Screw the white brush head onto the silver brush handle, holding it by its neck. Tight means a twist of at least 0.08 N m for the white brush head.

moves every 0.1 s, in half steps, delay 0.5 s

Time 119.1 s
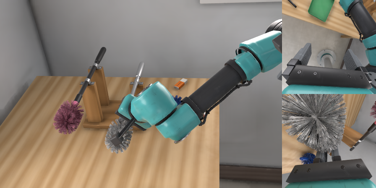C536 R472665448454569556423437514015 L562611392457590508507494600094

R500502502510500555500
R500502500507500544510
R500500500502500526500
hold
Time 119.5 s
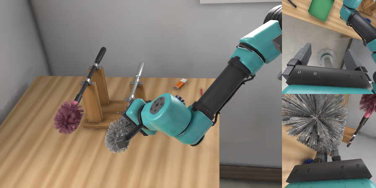C536 R472666448433543561451413509015 L562611392457590508507494600094

R500498502500500490500
R502500501496500474500
R500496502491500457500
R499496502489500441500
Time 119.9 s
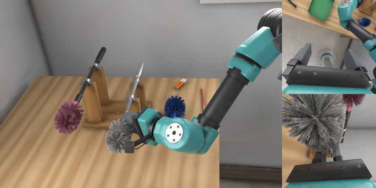C536 R472666448423516562482402504025 L562611392457590508507494600094

R498494499488500437500
R499498496489500441500
R499500496491500449500
R500500498493500465500
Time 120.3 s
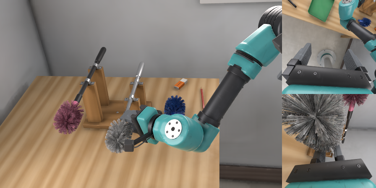C536 R472666448426527561470405506025 L562611392457590508507494600094

R500500498495500481475
hold
R500500500501500504500
R500500500503500514500
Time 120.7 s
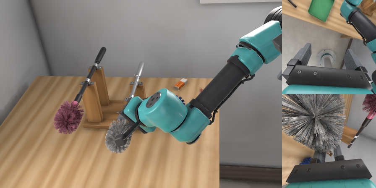C536 R472665448449564557429431513025 L563611392457590508507494600094

R500500502507502529500
R500502502509502545500
R500502502510500557500
R500504502512500563500
